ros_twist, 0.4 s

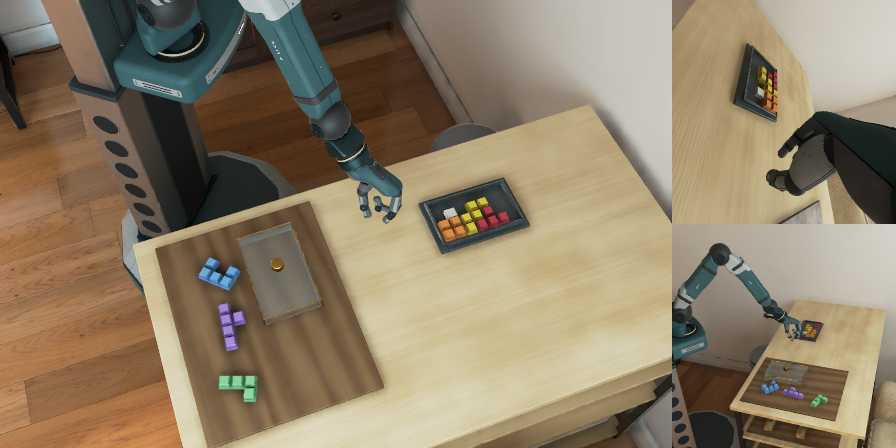R 574 -204 86, -1 -31 -95, 100 2 -1, 12, tips 15 27 124, 15 65 125, 6 43 72. Base. Camera 788 -967 1372, -19 48 -86, 94 34 -2

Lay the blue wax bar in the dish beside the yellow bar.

twist: {linear: {x: -0.204, y: -0.155, z: 0.002}, angular: {x: 0.57, y: -0.12, z: -1.23}}
gripper: {position: 0.013}
thumb: {thumb_x: 0.000, thumb_y: -0.005, thumb_z: 0.003}
index: {index_x: 0.000, index_y: 0.006, index_z: 0.003}
middle: {middle_x: 0.000, middle_y: 0.000, middle_z: 0.006}
cmd_vel: {linear: {x: 0.000, y: 0.000}, angular: {z: 0.000}}
